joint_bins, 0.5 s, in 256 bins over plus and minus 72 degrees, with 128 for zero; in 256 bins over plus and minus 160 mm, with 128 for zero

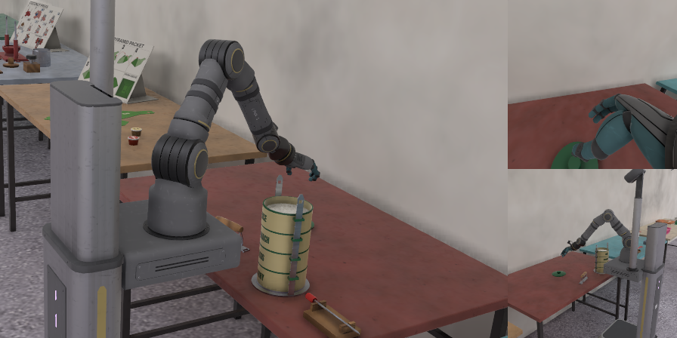R joints -35 33 -9 110 51 -18 27, 565 222 935, 39 55 -74, 79 -61 -5, 48, tips 13 9 105, 18 70 105, 4 70 106. Torso joints 575. Base. Camera -661 -1362 1589, 53 79 -31, 84 -53 8

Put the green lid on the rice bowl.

119 160 132 109 152 100 137 154 128 128 128 128 128 128 128 128 128 127 128 128 128
